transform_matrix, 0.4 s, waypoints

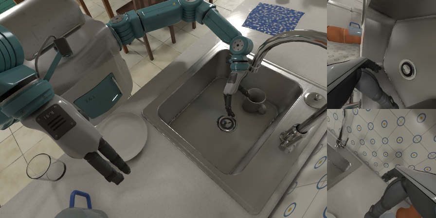R 560 -89 1206, 0 0 -100, 100 0 0, 96, tips 15 -12 123, 21 106 124, 4 106 125. L 626 372 867, 59 0 -81, 0 100 0, 96, tips 15 12 123, 21 -106 124, 4 -106 125. Camera 744 -47 1520, -44 26 -86, 69 71 -14
right matrix: -0.001 1.000 0.000 0.560 1.000 0.001 0.000 -0.089 0.000 0.000 -1.000 1.206; gripper: 0.096; thumb: 0.015 -0.012 0.123; index: 0.021 0.106 0.124; middle: 0.004 0.106 0.125
left matrix: -0.811 -0.004 0.585 0.626 -0.001 1.000 0.005 0.372 -0.585 0.003 -0.811 0.867; gripper: 0.096; thumb: 0.015 0.012 0.123; index: 0.021 -0.106 0.124; middle: 0.004 -0.106 0.125

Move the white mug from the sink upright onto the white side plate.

right matrix: -0.001 1.000 0.001 0.560 1.000 0.001 0.000 -0.089 0.000 0.001 -1.000 1.207
left matrix: -0.761 -0.389 0.519 0.629 -0.324 0.921 0.215 0.435 -0.562 -0.005 -0.827 0.874
